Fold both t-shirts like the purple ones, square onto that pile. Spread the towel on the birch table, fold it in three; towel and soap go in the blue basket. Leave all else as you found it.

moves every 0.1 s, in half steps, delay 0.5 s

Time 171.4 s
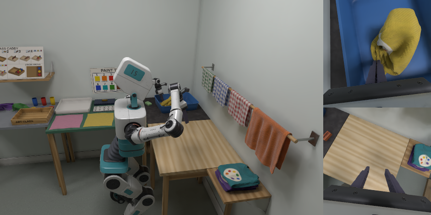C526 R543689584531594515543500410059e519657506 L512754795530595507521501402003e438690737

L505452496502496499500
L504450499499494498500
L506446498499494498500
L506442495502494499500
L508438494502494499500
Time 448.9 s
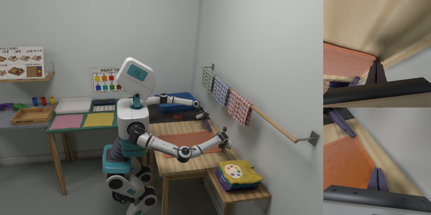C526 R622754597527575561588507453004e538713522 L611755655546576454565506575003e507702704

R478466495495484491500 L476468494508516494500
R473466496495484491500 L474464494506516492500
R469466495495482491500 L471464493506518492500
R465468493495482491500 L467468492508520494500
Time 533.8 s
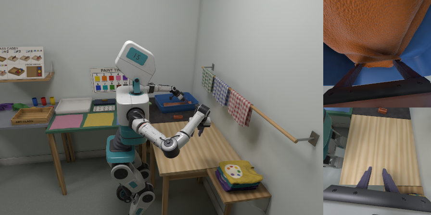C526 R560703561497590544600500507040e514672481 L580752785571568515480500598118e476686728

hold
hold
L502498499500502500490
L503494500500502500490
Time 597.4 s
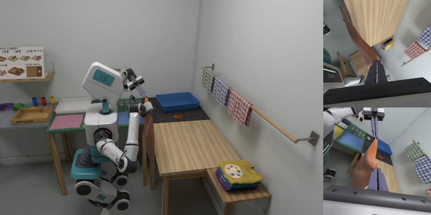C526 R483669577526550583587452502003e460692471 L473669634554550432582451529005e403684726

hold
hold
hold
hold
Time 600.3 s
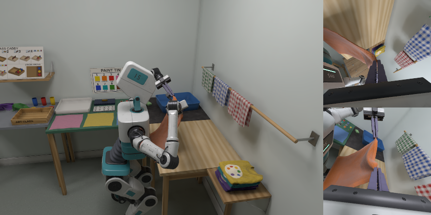C526 R536669586526550583587452502003e513692481 L526669644553550432582451529005e455684735

R521532500500502506500 L520532504500498506500
R523536499500504506500 L522536505500496506500
R526538499498504504500 L524538506498496504500
R528540499498504504500 L526540506498496504500
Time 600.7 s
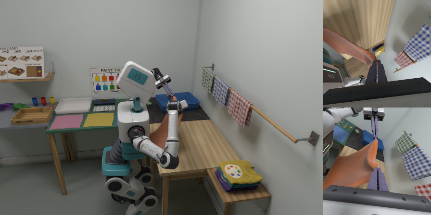C526 R536669586526550583587452502003e513692481 L526669644554550432582451529005e455684735

R533542501498504507500 L531544508498496507500
R534544503498506507500 L532544507499494508500
R537546503499506508500 L536546509498494507500
R538546502499506508500 L539546509498494507500
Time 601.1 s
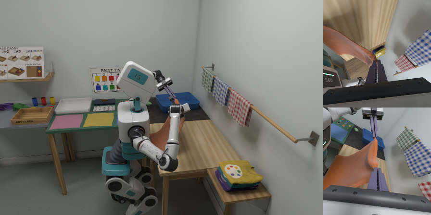C526 R540676586526551582589455500003e511695479 L530676645553551433583455531005e455687736

R544546502498506507500 L542546509498496507500
R546546505498504507500 L543546508499496508500
R548546507499504508500 L546546508499496508500
R551544507499506508500 L551546507497496508500
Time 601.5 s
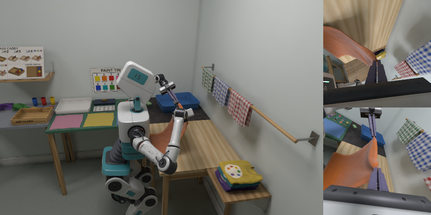C526 R547685586526553581591459498003e511698478 L536685646553553434584459535005e456689736

R553544507499506508500 L553546507498494507500e526502494
R555544509499504508500 L555544509499494508500
R555546509499504508500 L555542509499496508500
R555544509497506508500 L555544509499496508500
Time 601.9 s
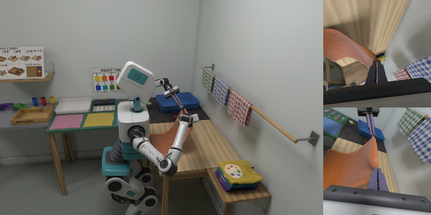C526 R557695587525556579593465496003e512702479 L545695648552556435586465538005e459691736

R553544507497506508500 L553546510499494508500
R553546507497506508500 L553546510499494508500
R553546507498504507500 L552544508501496507500
R551544507497504505500 L552544508501496507500
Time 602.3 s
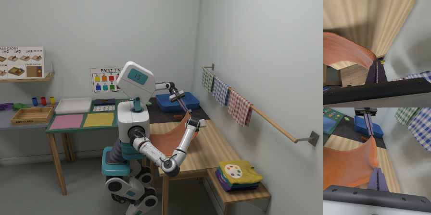C526 R568705589523558578595471493003e516705483 L557705649550558436586471541005e466692734

R551542507495504507500 L550542510501496507500
R548542507495504507500 L547540509501496507500
R545540506495506507500 L546540508501496507500e537504479
R545538506497506505500 L545538506501496507500e534502479
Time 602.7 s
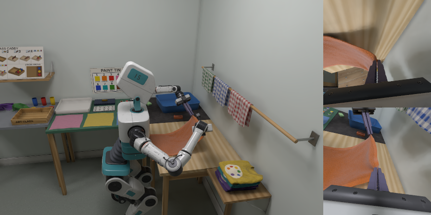C526 R580716591522561576597477491003e522708489 L569716651548561437587477544005e474695731

R542536506497504505500 L542536506502496506500
R539536506497504505500 L541536508502496506500
R538530504497504505500 L536532509501496504500
R535528504498502504500 L532528507501496504500
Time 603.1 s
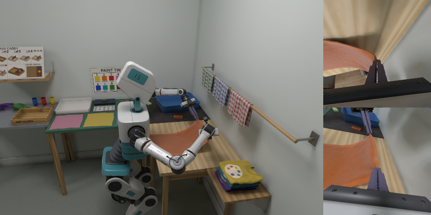C526 R591725592520564574598482489003e527711495 L580725653545564438587482545005e483697727

R531526505498502504500 L529524504501498504500
R525522505498504504500 L527522504501498504500
R515512503 L515512503
L504504502
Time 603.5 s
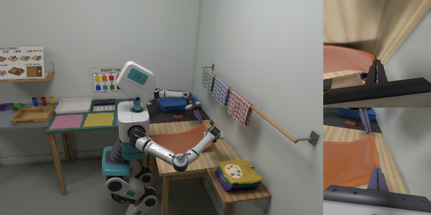C526 R601733594519567572598486487003e531712502 L590733654543567440587487547005e491698722

hold
hold
R499500498498500501500
hold
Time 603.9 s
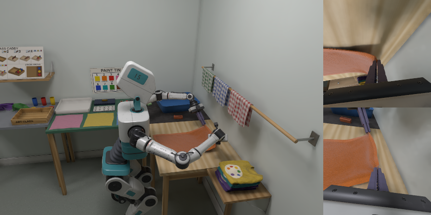C526 R607739595518569570598489486003e534713508 L596739656541569441587490549005e497700717

hold
hold
hold
R504508502 L503506500
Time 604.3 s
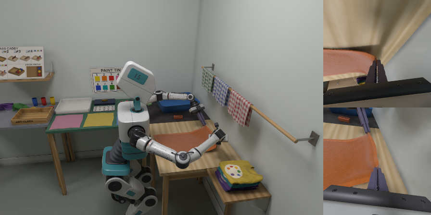C526 R608740595518569570598489485003e535713508 L597740656542569441587489549005e497701717

R507516502500500503500 L507516502500500503500
R510522502500500506500 L511524501498500504500
R510526502500500506500 L511526501498500504500
R513528502498502504500 L513526502500500506500
R513528502498502504500 L513528502501500504500
R513528502498500504500 L513528502501500504500
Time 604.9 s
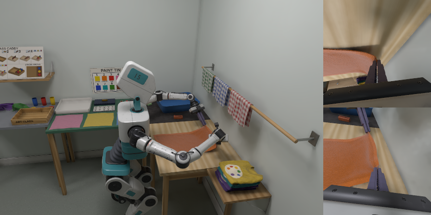C526 R608740595518569570598489485003e535713509 L597740656542569441587489549005e497701717

R511528501498502504500 L513526502501500504500
R510524502498502504500 L511522501500498503500
R508518501 L506518500500498503500
R504508502498500501500 L504510502
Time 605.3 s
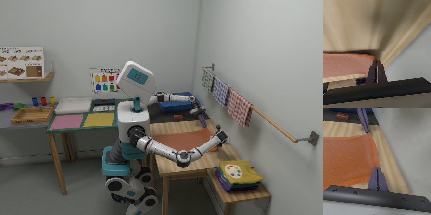C526 R611746595515570569599493485003e536714512 L599745656539570440587493549005e500703714

hold
hold
hold
R502500499500500500510 L501500502500502500507
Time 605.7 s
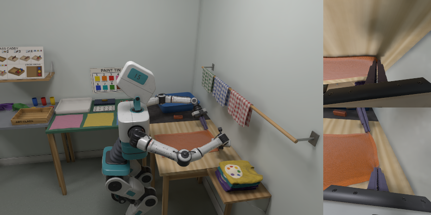C526 R613752596514572568599496485003e537715516 L602751656537572441587495549005e503705710

R504500499500500500519 L504500502500502500517
R508500501 L507500502
R510500502501500502521 L510500502500500500519
R510502502 L511500504
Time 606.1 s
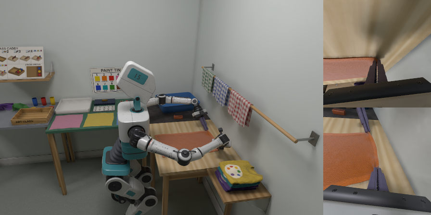C526 R614753596513572568599496485003e538715517 L602753657537572441587496549005e504706709

R510502499 L510502505500498500500
R516500497499502498500 L512502508502498499500
R520496496499504496500 L518500511503496497500
R523494496499506496500 L520494512502494496500
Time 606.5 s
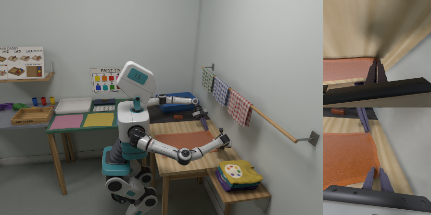C526 R615753596513572568599496485024e538715518 L604753657536572441587496549013e505706708

R523490493499508496503 L519488513502492496503
R516484491499510496500 L512484514500490497500e497486508
R509480489500510497506 L506482513502490499507
R505478490500510500500 L502476512500490500500
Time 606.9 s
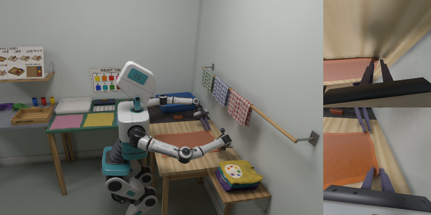C526 R618753596514572568599496484024e539714521 L606753658537572441587495549024e506706706

R505474493498510501511 L501474510500490500505
R500470494498512501500 L500470506501488502500
R496470495500512503504 L496468501500486503504
R492472497500512503500 L490470501500488503500
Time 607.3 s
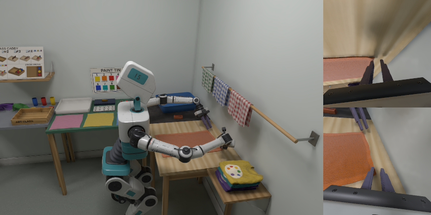C526 R622750594520572567597493478024e539712521 L610750661542572445583493555024e506704706

R489472496500512503504 L487472500501488504504
R483472496498512504500 L483474499501488504500
R482476494498512504500 L482476497500490503500
R482480497500510503500 L482482500500490503500
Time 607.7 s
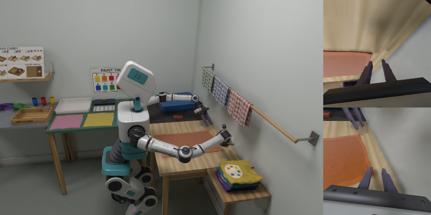C526 R622744592525572564595493470039e539710518 L610744663547572449578493562039e504701709

R486486496498508501500 L485484497500492503500
R490492498 L490490498
R496496498500500500503 L496498498498500501503e494492502
R500500500 L500502500
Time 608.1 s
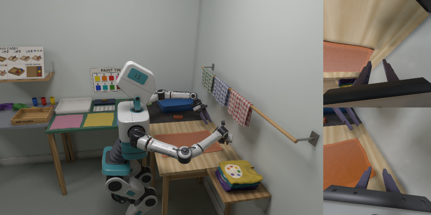C526 R619738592529574561592496461043e537708513 L606738663549574454572495569043e501696712

L501500502500500500500
hold
hold
hold
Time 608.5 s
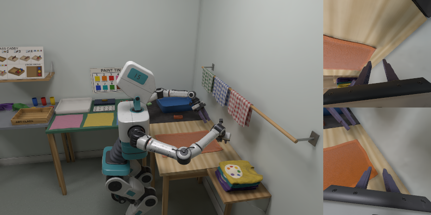C526 R617735591532574559590496456043e536706510 L604735662550574456569496572043e499694715

hold
R503506503500500503500 L503506497500500503500
R506512508498502504500 L508510494500498503500
R512516511498504504500 L509516489501496504500
R512520511500504506500 L511522491500496506500
R512526511500504506500 L512526490499496508500
